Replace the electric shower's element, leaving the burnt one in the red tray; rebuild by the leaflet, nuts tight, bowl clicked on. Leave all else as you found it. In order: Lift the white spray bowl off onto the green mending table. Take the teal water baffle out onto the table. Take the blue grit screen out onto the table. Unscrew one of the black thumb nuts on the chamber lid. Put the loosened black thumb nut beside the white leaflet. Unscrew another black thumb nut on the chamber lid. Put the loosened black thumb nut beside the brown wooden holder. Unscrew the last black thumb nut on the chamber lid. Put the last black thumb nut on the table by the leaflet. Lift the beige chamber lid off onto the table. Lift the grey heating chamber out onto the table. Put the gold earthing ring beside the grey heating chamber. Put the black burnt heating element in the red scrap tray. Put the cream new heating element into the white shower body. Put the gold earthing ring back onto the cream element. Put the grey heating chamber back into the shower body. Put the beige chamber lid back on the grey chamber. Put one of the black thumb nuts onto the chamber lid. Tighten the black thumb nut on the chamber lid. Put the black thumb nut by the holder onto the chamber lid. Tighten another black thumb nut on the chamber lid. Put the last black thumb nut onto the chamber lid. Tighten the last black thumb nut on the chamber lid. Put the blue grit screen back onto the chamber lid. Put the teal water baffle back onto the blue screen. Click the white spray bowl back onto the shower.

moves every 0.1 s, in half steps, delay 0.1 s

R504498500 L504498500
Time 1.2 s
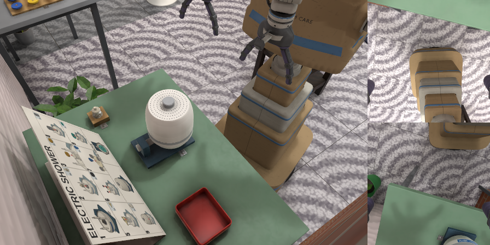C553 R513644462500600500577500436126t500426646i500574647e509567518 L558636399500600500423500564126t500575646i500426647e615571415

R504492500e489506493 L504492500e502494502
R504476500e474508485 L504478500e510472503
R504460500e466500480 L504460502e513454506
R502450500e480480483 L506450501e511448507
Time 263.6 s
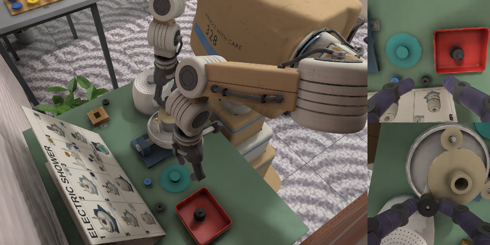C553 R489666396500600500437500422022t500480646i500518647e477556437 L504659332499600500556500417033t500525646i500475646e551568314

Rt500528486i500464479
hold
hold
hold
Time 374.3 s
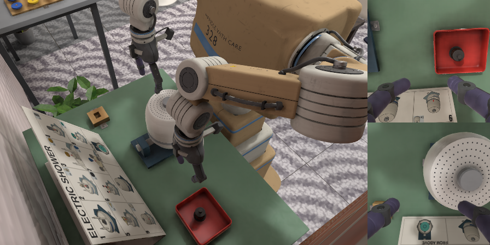C553 R472644398500600500556499417070t500457646i500543647e459558453 L504659332499600501556501417044t500531646i500470646e552570312

R415496566
R420496562
R426496557e484500550
R442496545
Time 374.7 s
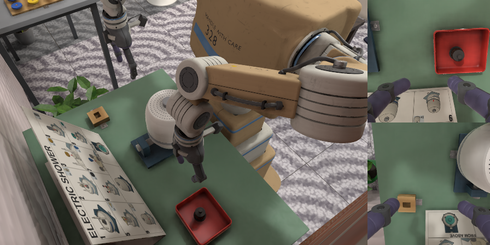C553 R454644412501600500556499417070t500457646i500543647e453559467 L504659332499600501556501417044t500531646i500470646e552570312

R460498533
R480498518
R495496505
hold
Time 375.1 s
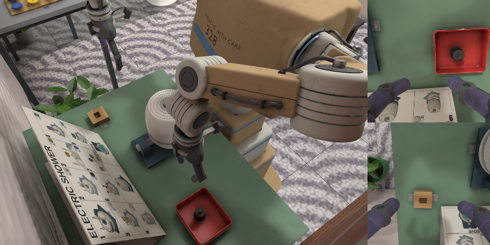C553 R446644418501600500556500417070t500457646i500543647e452559471 L504659332499600501556501417044t500531646i500470646e552570312

R502498500
hold
hold
hold
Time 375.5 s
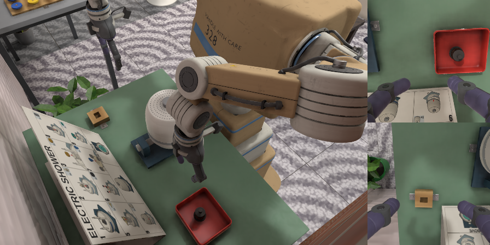C553 R446644417500600500556500417070t500457646i500543647e452559471 L504659332499600501556501417044t500531646i500470646e552570312

hold
hold
hold
hold
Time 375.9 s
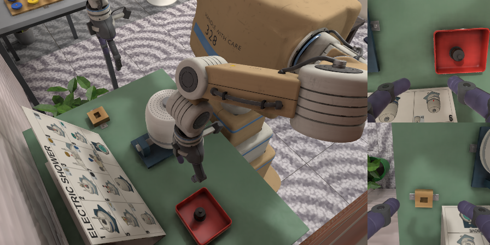C553 R446644417500600500556500417070t500457646i500543647e452559471 L504659332499600501556501417044t500531646i500470646e552570312

hold
hold
hold
hold
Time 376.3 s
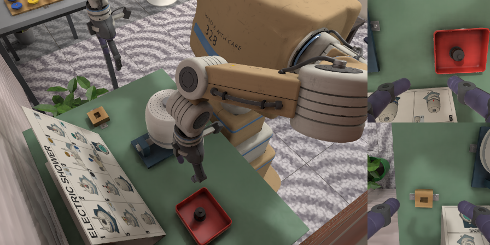C553 R446644417500600500556500417070t500457646i500543647e452559471 L504659332499600501556501417044t500531646i500470646e552570312

done
